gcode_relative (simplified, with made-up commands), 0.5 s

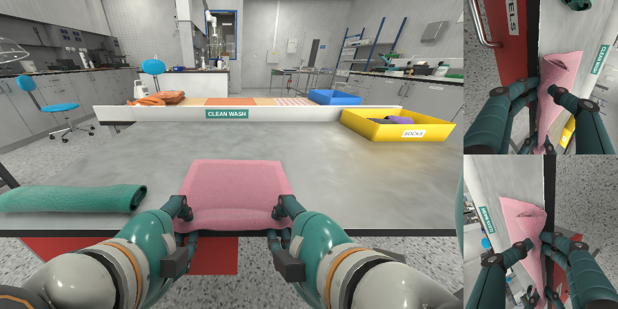R 373 -78 820, 77 10 -63, -63 0 -77, 7, tips 0 -19 145, 12 5 145, -12 5 146. L 373 76 818, 75 -11 -65, 65 1 76, 9, tips 0 17 145, 12 -9 145, -12 -8 145. Base. Head 0 30. Camera 199 0 1064, 87 0 -50, 0 -100 0

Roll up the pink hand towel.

T1 G91 G1 X1.1 Y-0.5 Z4.8 A0.0 B2.9 C0.0 S0.0
T2 G91 G1 X1.2 Y0.0 Z4.9 A0.5 B2.7 C0.0 S0.0
